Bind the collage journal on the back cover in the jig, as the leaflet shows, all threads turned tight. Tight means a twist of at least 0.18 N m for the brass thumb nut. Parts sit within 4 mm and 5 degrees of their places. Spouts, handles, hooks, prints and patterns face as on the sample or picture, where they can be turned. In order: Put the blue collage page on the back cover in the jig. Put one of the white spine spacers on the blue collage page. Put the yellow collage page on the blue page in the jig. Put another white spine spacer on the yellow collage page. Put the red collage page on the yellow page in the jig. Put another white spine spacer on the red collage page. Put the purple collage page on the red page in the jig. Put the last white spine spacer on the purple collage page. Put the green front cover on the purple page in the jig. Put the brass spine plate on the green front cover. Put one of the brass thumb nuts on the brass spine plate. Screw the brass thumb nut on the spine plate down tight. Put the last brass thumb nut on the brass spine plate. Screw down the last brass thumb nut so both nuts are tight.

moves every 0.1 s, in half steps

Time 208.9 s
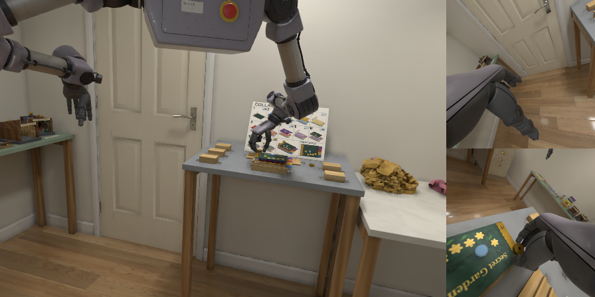C513 R547579583500600501404500472025t515528625i522568626m505567626r489540566l473538559e570517512 L381544505500600500526500403096t515512623i526395624m505394625r484394622l460398603e366484402

R499498497499462502500t500506500i500495500
R500500500498484499500t500505500i499493500m500499500
R500500500t500502499i500497499m500498499
Rt500508498i500495499m500495498r500500499l500500499
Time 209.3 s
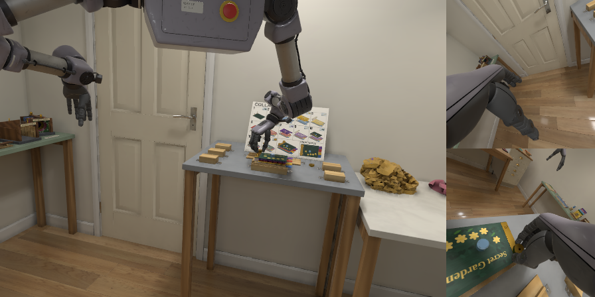C513 R547578583500600500408500461020t515530625i522565626m505565626r489540566l473538559e566517517 L381544505500600500526500403096t515512623i526395624m505394625r484394622l460398603e366484402

R500500500500500500500t501513496i499493498m500492497r500500497l500500497
R500500500500508500500
R500500500500524500500t501513496i499493498r500500497
R500500500500546500500r500500497l500500498
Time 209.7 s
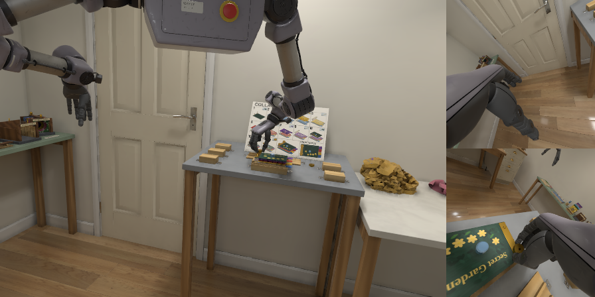C513 R547578583500600500404500472018t515531625i522564626m505564625r489540562l473538556e568517515 L381544505500600500526500403096t515512623i526395624m505394625r484394622l460398603e366484402

R500500500500568500500t501513496l500500498
R500500500500588500500t501515495i499492497m500492497r500500497l500500498
R500500500502602501500t502516495i499491497r500501497l500501498
R500500500503612499500t502518494i499490497m500491496l500501498
